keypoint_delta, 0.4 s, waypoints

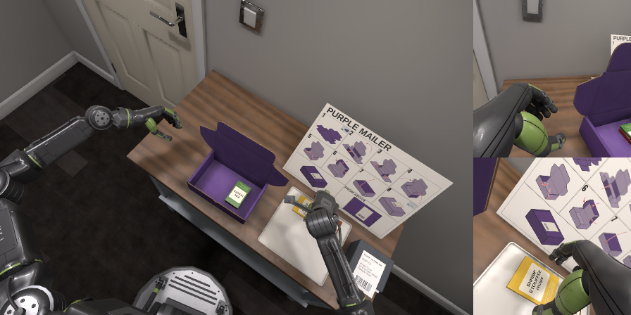R 324 902 236, 3 100 -1, 57 -1 82, 79, tips 15 0 125, 24 94 126, 6 93 125, -10 40 66, -21 39 59. L -154 801 459, 65 71 -27, -52 15 -84, 34, tips 15 -22 124, 21 -72 125, 4 -71 125, -12 -72 121, -27 -74 110. Base. Camera 1810, 6 91 42, 100 -7 0

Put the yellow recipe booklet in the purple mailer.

R499532500497499496502499503t500500500i500500500m500500500r500500500l500500500 L500500500498501496503500504t500500500m500500500r500500500l500500500 B500500500
